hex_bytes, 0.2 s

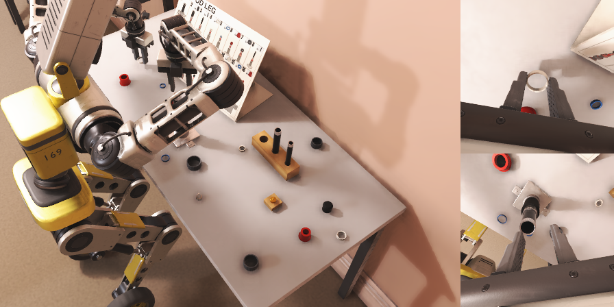R -147 967 1015, 0 100 -2, 100 0 -8, 39. L -333 1143 1355, -1 100 0, 84 1 -54, 31. Base. Camera 1186, 0 78 62, 100 0 0

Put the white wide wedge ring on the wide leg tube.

74E9667B07C77A630869B76D8FD59C800800800CF3800800800
